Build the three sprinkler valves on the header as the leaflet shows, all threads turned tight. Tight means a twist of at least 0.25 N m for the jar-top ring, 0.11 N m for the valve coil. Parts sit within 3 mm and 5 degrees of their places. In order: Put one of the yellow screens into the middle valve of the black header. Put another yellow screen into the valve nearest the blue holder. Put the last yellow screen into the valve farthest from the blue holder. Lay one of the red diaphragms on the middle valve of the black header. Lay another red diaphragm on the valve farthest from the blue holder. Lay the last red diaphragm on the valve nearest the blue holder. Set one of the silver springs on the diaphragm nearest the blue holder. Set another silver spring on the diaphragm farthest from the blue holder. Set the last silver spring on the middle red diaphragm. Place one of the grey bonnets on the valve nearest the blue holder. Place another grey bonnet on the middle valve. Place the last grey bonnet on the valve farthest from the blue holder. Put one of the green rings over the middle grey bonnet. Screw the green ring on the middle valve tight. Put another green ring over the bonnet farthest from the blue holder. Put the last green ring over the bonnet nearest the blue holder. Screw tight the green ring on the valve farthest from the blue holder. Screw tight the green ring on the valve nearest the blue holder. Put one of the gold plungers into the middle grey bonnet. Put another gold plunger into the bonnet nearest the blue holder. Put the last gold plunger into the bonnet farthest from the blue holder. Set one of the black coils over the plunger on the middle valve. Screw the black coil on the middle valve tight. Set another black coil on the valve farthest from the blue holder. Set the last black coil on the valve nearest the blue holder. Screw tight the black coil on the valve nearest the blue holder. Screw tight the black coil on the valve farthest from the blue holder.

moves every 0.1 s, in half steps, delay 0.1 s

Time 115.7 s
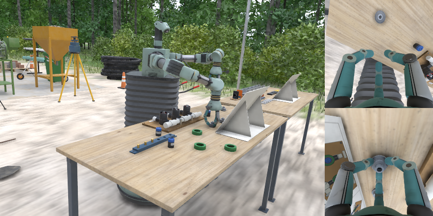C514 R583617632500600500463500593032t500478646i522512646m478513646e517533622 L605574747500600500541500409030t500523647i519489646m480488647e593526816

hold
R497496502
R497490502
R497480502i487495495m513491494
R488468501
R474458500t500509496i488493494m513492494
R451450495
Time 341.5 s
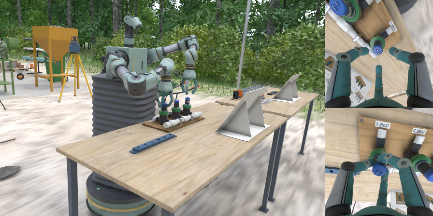C514 R506591623500600500587500550026t500479645i520493642m497520641e467553569 L546576676500600500430500571057t500537647i531482647m469482647e550494743

R499484506t500497500i504505501m495501501 L498476594500482500500
R499472503t500493501i506512503m487500503 L497474611500482500500e480484603
R499456503t500492501i505513503m485497504 L497472623500480500500
R497442499t500493502i504513503m486497504 L495472631500482500500
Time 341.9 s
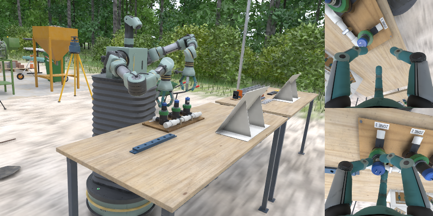C514 R505589624500600500587500550033t500475645i524499643m489521643e468552569 L546573690500600500423501564060t500538647i533481647m467481647e548492758

R492434491t500490501i508513502m485500502e502446489 L496472635501482502500
R482434478t500493501i507510501m489501501e485442481 L496472633501482502500
R468436456m492501500 L496474625501480502500
R453440437t500499500i502503500m496500500 L494474615502480499500
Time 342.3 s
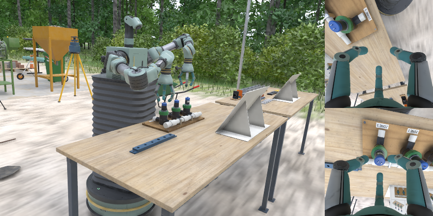C514 R505579622500600500587500550055t500463647i531516646m471519646e468544568 L546568713500600499416500555060t500538647i533481647m467481647e541491782

R440444417 L495478598502482499500
R432450408 L495480579502482499500e460534572
R434456411 L498484556503484501500e474530549
R446462425 L498488534503488501500
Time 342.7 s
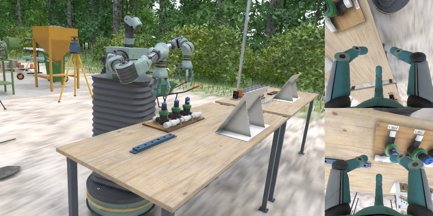C514 R494568608500600500587500550060t500462647i533519646m467519646e448534558 L545564733500600499410501544060t500538647i533481647m467481647e530497803

R462470448 L500492519
R474478467 L500494507500496500500
hold
hold
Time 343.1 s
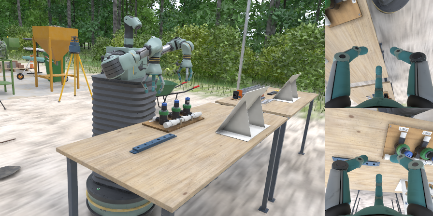C514 R488564599500600500587500550060t500462647i533519646m467519646e439531556 L545563736500600500408500540060t500538647i533481647m467481647e529498805

R497496499
hold
hold
hold
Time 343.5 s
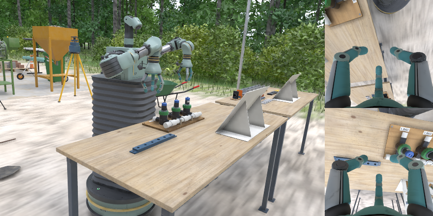C514 R487563598500600500587500550060t500462647i533519646m467519646e438530556 L546563736500600500408500539060t500538647i533481647m467481647e529498805

hold
L497498499
hold
hold
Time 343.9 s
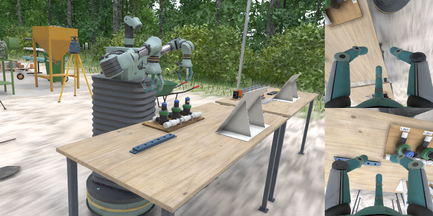C514 R487563598500600500587500550060t500462647i533519646m467519646e438530556 L545563736500600500408500539060t500538647i533481647m467481647e529498805

hold
hold
hold
hold
hold
R497498499
done
